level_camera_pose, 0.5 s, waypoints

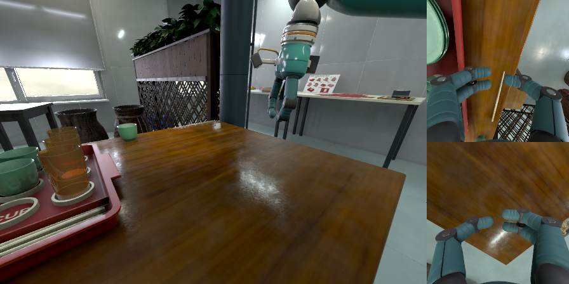R 145 82 360, -10 99 2, 17 0 99, 13, tips 0 -16 129, 12 14 130, -12 15 130. L -653 131 307, 0 100 0, -72 0 70, 20, tips 0 19 129, 12 -18 131, -12 -18 130. Base. Head 0 21. Camera 955, 0 35 94, 100 0 0
R536521340490599502517500599013t500500500i500500500m500500500 L337533327500600500428500570020t500500500i500500500m500500500 B500500500 E500500

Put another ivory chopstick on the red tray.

R536521340490600502516500599013i500499500 L337533326500600501428500570020 B518484413
